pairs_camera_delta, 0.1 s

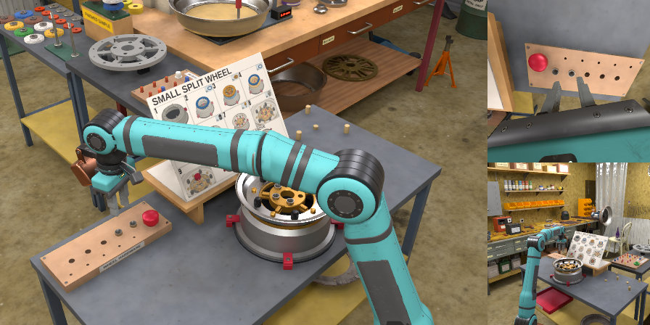R -310 109 1323, -1 80 60, -43 54 -73, 31. Base. Camera 986, 2 -80 -60

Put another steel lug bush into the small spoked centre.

position x=-14 y=+35 z=+27 rotation rx=+0.2 ry=-1.0 rz=-0.5 | base forward=+0 left=+0 turn_left=+0.0
